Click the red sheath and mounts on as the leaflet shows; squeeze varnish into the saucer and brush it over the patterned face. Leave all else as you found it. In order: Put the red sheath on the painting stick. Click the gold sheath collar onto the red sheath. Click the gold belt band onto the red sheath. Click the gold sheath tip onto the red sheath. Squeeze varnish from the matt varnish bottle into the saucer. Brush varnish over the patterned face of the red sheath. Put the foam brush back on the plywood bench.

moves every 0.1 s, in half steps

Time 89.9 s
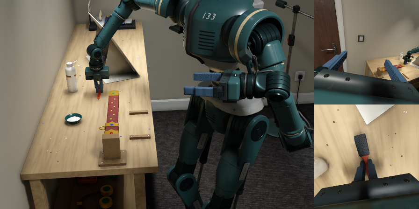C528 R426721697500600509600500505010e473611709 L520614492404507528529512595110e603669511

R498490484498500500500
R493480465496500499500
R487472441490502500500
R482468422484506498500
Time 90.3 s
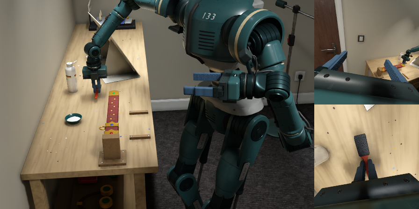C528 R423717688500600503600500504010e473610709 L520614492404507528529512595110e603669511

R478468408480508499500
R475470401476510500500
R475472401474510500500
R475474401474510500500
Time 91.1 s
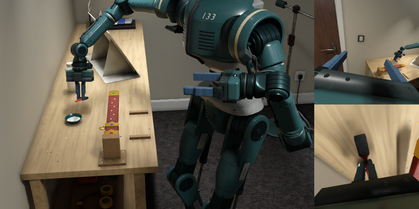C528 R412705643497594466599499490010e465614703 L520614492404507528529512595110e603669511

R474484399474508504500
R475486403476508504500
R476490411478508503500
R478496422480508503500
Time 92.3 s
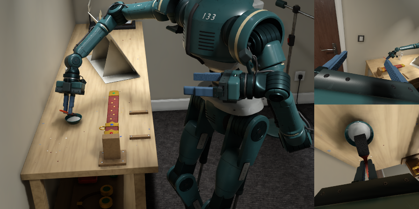C528 R404705615488583445598501480010e457622691 L520614492404507528529512595110e603669511

R496532499494502503500
R498528498
R500516500500500500500
hold
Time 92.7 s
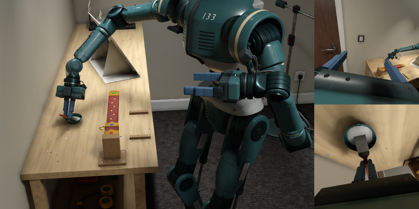C528 R403709614487581443598501480010e457625690 L520614492404507528529512595110e603669511

hold
R502502502
R500490502
R500478502e499482506
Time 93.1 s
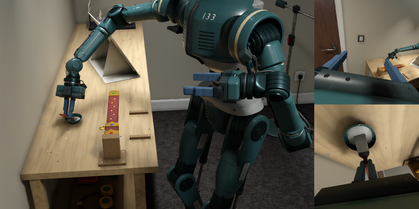C528 R403708615487582444598501480010e457625690 L520614492404507528529512595110e603669511

R500468500
R502466498
R509466493
R520462487498498500500
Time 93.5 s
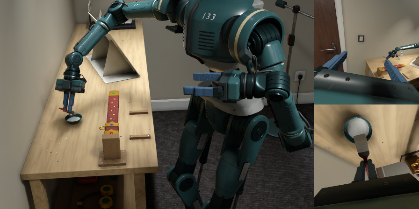C528 R405700614487582443598501480010e457621692 L520614492404507528529512595110e603669511

R540452472496494501500
R560444456494490501500
R573448446492486501500
R580458443492486499500
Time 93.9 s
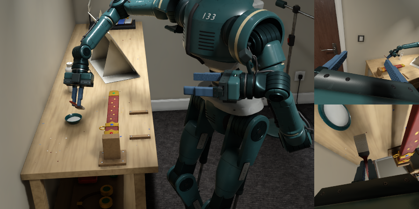C528 R419689604491579439599502488010e460617696 L520614492404507528529512595110e603669511

R584466441490486500500
R586472438490486500500
R587478436492486499500e488498486
R587484434492488499500
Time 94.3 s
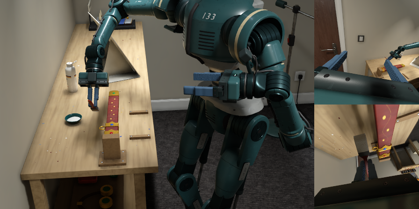C528 R438683590498574433600501498010e459616695 L520613492404507528529512595110e603669511

R581490433492488499500
R573496438492488499500
R553502449494492501500
R533506465496496501500
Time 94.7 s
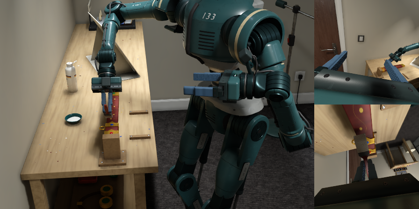C528 R452683577503571430600501505010e454621688 L520614492404507528529512595110e603669511

R515504481
hold
hold
hold
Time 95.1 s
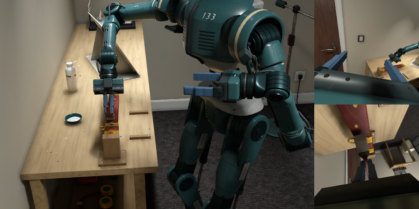C528 R453683576503571429600501506010e454622686 L520614492404507528529512595110e603669511

R507500503500498498500
R513502508
R509504509
R503504510
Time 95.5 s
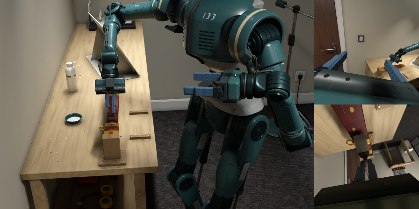C528 R455684577504571429600500506010e454622688 L520614492404507528529512595110e603669511

R500504510
R500504510
R500504510
R500502512
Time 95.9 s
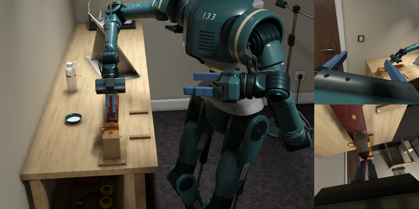C528 R455685579504571429600500506010e455621689 L520614492404507528529512595110e603669511

R500500512
R500500512
R500500510
R500500510
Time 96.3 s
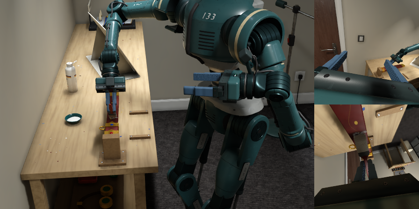C528 R454685582504571429600500506010e457620691 L520614492404507528529512595110e603669511

R500500512
R500500512
hold
hold
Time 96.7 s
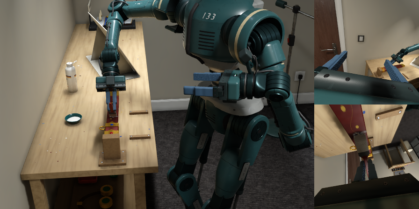C528 R454685584504571429600500506010e458619693 L520614492404507528529512595110e603669511

hold
R499502506
R498502512
R498502516
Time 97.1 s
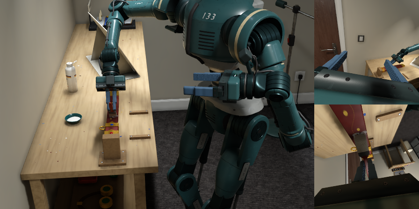C528 R454685586504571429600500506010e458619694 L520614492404507528529512595110e603669511

R500500516
R500500516
R498500516
R499500518
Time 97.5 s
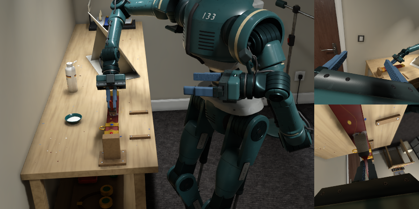C528 R454685590504571429600500506010e460617697 L520614492404507528529512595110e603669511

R499500518
R499500518
R499500518
R499500518
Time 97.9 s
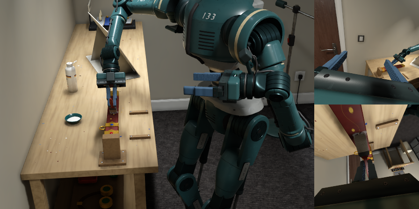C528 R454685594504571429600500506010e463616700 L520614492404507528529512595110e603669511

R499500518
R499500518
R499500518
R499500518
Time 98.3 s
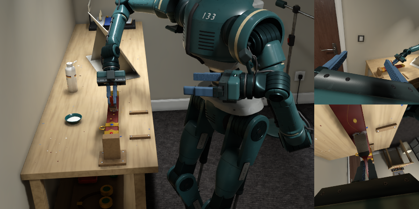C528 R453685598504571429600500506010e465614703 L520614492404507528529512595110e603669511

R499500518
R499500518
R499500518
R499500518
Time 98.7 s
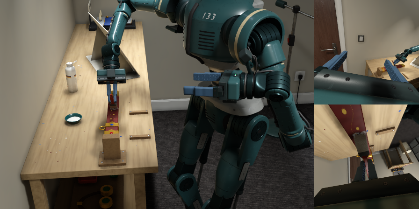C528 R453685602504571429600500506010e468612705 L520614492404507528529512595110e603669511

R499500518
R499500518
R498500516
hold
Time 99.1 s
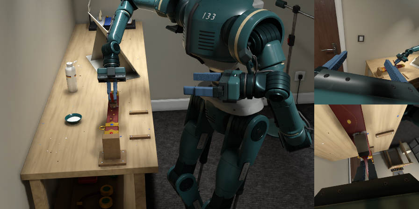C528 R453685606504571429600501506010e471611708 L520614492404507528529512595110e603669511

hold
hold
R501502508
R500502514
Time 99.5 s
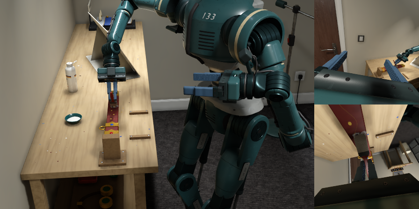C528 R453685607504571429600500506010e471610708 L520614492404507528529512595110e603669511

R498502516
R498502514
R498500516
R499500518
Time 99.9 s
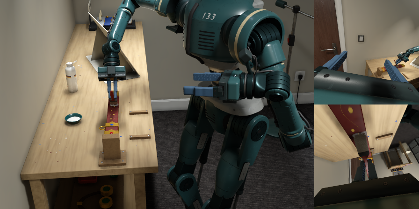C528 R453685611504571429600501506010e473609710 L520614492404507528529512595110e603669511

R499500518
R499500518
R499500518
R501500518
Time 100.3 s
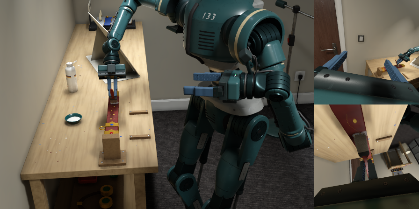C528 R452685615504571429600501506010e476607712 L520614492404507528529512595110e603669511

R499500518
R499500518
R499500518
R499500518
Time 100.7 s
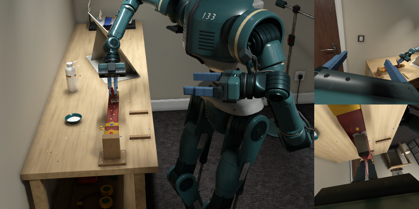C528 R452685619504571429600501506010e478605713 L520614492404507528529512595110e603669511

R499500518
R499500518
R499500518
R499500518
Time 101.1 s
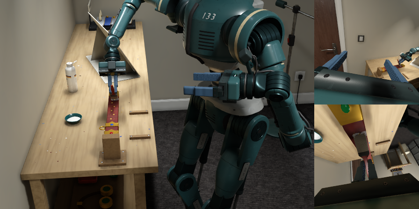C528 R452685623504571429600501506010e481604715 L520614492404507528529512595110e603669511

R499500518
R499500518
R499500518
R498500514
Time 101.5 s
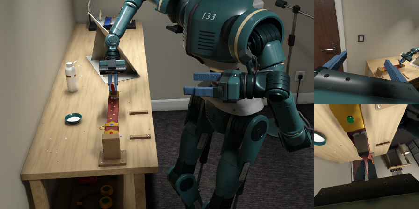C528 R452685627504571429600501506010e483602716 L520614492404507528529512595110e603669511

R499500508
hold
hold
hold
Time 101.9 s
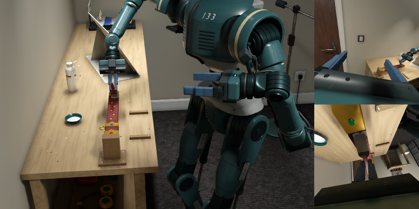C528 R452685627504571429600501506010e484602716 L520614492404507528529512595110e603669511

R496488488
R494478473
R497480444
R503486417
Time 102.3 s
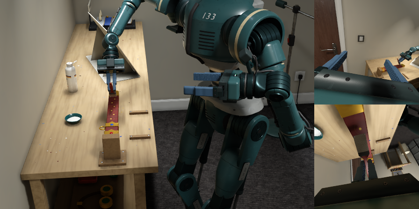C528 R451682618504571429600500507010e481603715 L520614492404507528529512595110e603669511

R507490402
R511492397
R511494397
R509498398e433542435
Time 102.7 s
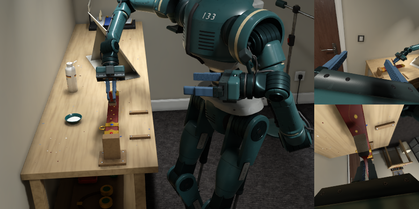C528 R453680596505571429600500507010e467613705 L520614492404507528529512595110e603669511

R507504404e436536429
R506504410e447536431
R506510432e463532443
R504514457e478522463
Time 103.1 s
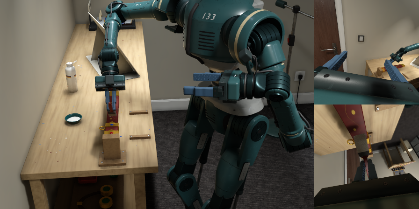C528 R455682578505571429600500507010e456621690 L520614492404507528529512595110e603669511

R501508480e489508481
hold
hold
R498508500498500500500
